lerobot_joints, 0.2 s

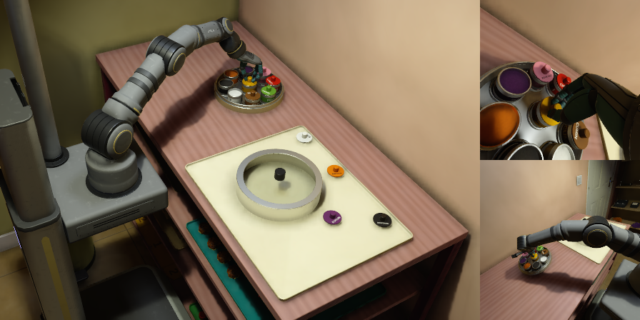R joints -25 58 11 52 -48 57 77, 630 237 59, 0 0 -100, 90 -44 0, 8, tips 13 26 105, 18 46 105, 3 47 105. Torso joints 524. Base. Camera -244 -1098 1141, 40 62 -67, 86 -50 5
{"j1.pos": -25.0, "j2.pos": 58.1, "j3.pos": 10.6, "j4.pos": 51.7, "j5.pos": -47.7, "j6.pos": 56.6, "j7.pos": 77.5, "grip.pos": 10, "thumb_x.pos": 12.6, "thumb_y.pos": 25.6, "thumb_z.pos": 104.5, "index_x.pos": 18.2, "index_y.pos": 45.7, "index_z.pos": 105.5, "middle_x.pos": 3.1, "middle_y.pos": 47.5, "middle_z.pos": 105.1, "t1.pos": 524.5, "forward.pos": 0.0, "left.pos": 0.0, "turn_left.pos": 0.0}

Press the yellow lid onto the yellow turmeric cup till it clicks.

{"j1.pos": -25.0, "j2.pos": 57.6, "j3.pos": 10.5, "j4.pos": 51.6, "j5.pos": -47.5, "j6.pos": 57.5, "j7.pos": 76.8, "grip.pos": 0, "thumb_x.pos": 13.7, "thumb_y.pos": 37.0, "thumb_z.pos": 101.7, "index_x.pos": 17.3, "index_y.pos": 38.6, "index_z.pos": 102.7, "middle_x.pos": 3.7, "middle_y.pos": 44.1, "middle_z.pos": 103.7, "t1.pos": 523.8, "forward.pos": 0.0, "left.pos": -0.1, "turn_left.pos": 0.0}
